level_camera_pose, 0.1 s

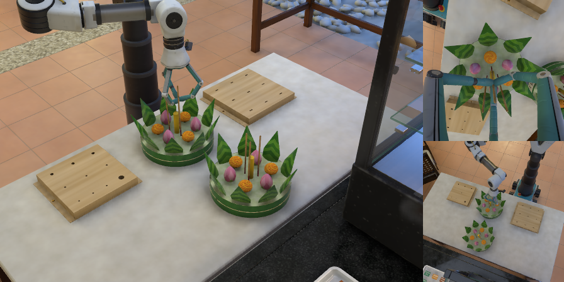R -108 928 1345, 3 100 -8, 54 -9 -84, 0, tips 0 -6 166, 5 3 167, -6 4 167. Base. Camera 1056, -1 62 78, 100 1 0
R473732586503600492554491416000t500500500i500500500m500500500 B500500500

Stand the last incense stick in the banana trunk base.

R473734586503600492554491416000t500505497i493497496m507495495
